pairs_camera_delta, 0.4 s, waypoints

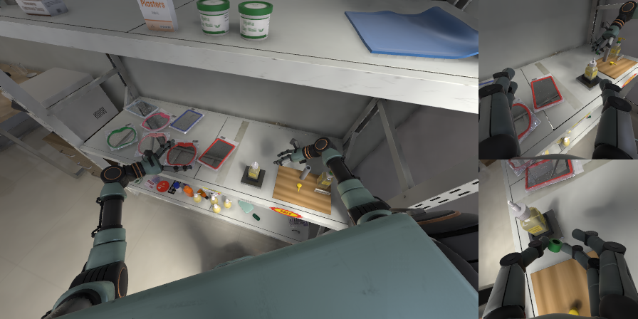R 206 2 846, -65 21 73, 56 -51 65, 25, tips 0 -22 148, 12 29 147, -12 11 146. L -256 -19 695, 74 -36 57, 61 71 -35, 126, tips 0 75 145, 12 -74 147, -12 -74 147. Base. Camera 833, 0 -59 -81

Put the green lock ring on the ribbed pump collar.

R: position x=-48 y=-11 z=-31 rotation rx=+22.0 ry=-14.9 rz=+1.1 grip=-3 thumb thumb_x=+0 thumb_y=+1 thumb_z=+0 index index_x=+0 index_y=+0 index_z=+0 middle middle_x=+0 middle_y=-4 middle_z=-1 | L: position x=+0 y=+0 z=+0 | base forward=+0 left=+0 turn_left=+0.0
